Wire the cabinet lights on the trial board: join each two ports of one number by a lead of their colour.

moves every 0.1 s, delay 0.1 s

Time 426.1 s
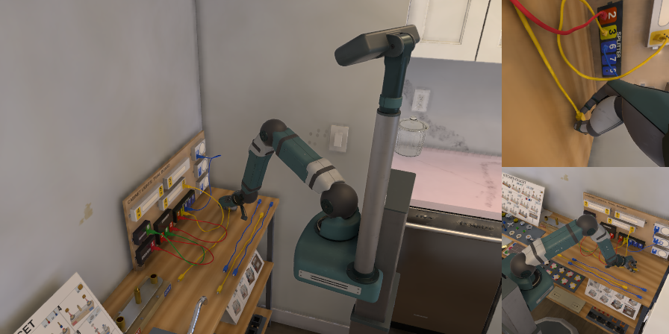C528 R479770658513578561403496525007t513531625i515562626m506544574e522647593

R499502500t502508500i501494500
Rt502507499i501493499
Rt502506498i501494498
Rt503513495i502487495m500500497
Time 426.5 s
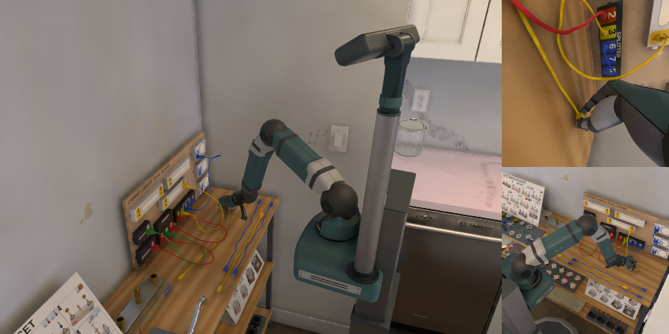C528 R479770658513578562403496525002t513535625i515559627m506544574e522647593

Rt504519493i504481492
Ri504480492m500500497
R501501499t503518493m500500497
R501494498i502480492m500500497
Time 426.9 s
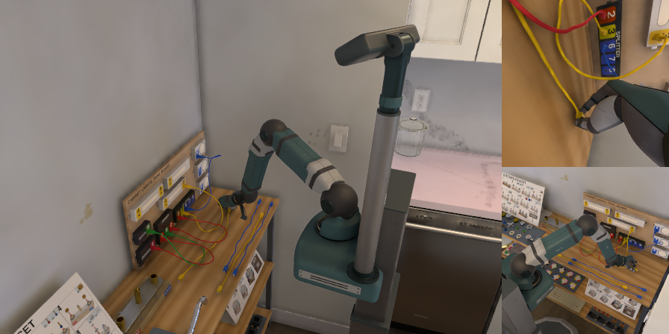C528 R479769659513578562403495526000t514537624i518558626m506544570e522647593

R501484498500499499500m500500497
R502469497501497496500t503515495i500482493m500500497
R505460492502494493500t503510497i499488495m500500497
R506456482503490489500t503509498i500489496m500500497
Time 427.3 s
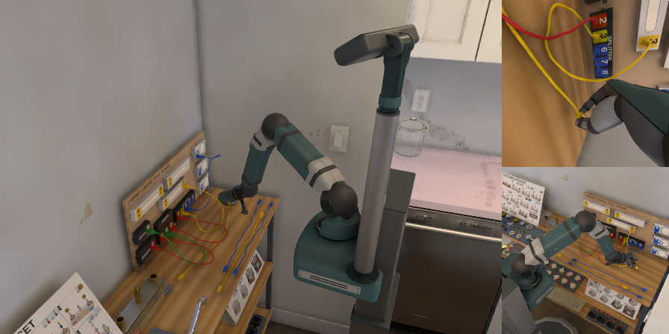C528 R480758657514576564402501521000t514536624i516558626m507544566e525636588

R505458473504487487500t503511497i502487496m500500497
R498465467504483486500t502514495i502486495
R491473464504481485500t502516494i502484494m500501498
R485480463505479485500t503518494i503482493
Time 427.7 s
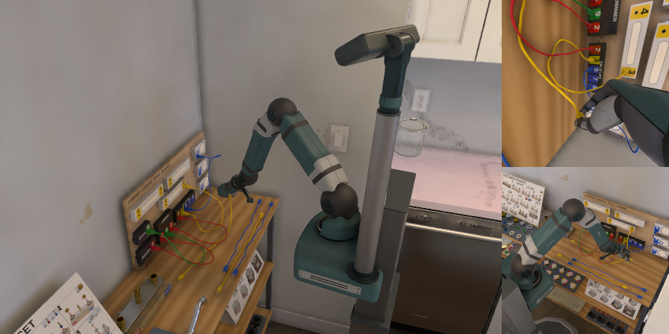C528 R479742644513569571402520498001t514536624i516558626m507545563e528621577

R481484464505478486500t503519493i504481492
R478487465505478487500
R477489466505478487500i502480492
R476491467506478487500t503516494i499483493
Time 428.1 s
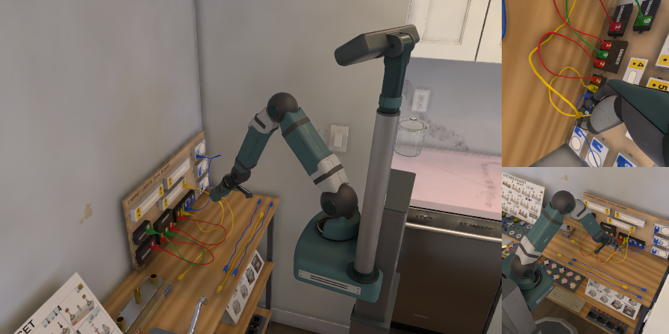C528 R469736629502561579414541470000t513536624i521557626m507545563e527615567

R475492468506478488500t504518494i498482492
R473492468506477489500t506519494i499481492
R472493468506477489500
R470494469505478489500t505520493
